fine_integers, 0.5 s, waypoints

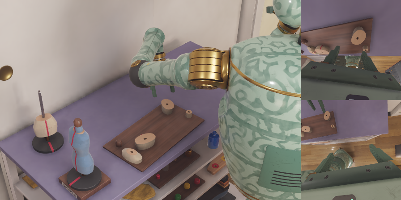R 412 19 323, 21 32 -92, 84 -54 0, 110. L 433 387 107, -39 -23 -89, 50 -87 1, 67. Base. Camera -1026 291 1173, 79 8 -60, 10 -99 0
41164,1851,32324,-25531,-13963,-5178,11000,43322,38731,10750,28372,7541,-6830,6728,0,0,0

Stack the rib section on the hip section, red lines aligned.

41151,1849,32318,-25506,-13952,-5196,11000,44262,36890,8232,28530,6378,-7613,6728,-3,3,3
